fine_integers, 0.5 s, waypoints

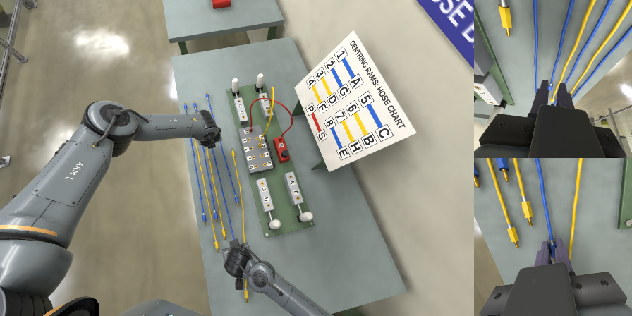R 178 9 31, 12 7 -99, 53 -85 0, 14. L 587 258 77, 35 22 -91, -53 85 0, 20. Base. Camera 213 16 932, 35 11 -93, 29 -96 0
17830,910,3146,-29772,-8461,-2112,1358,58661,25846,7713,-7458,26278,1597,1957,0,0,0

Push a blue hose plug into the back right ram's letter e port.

14303,-1269,1689,-29760,-8447,-2100,0,58564,25801,7746,-7299,25677,1783,1957,13,-17,-3
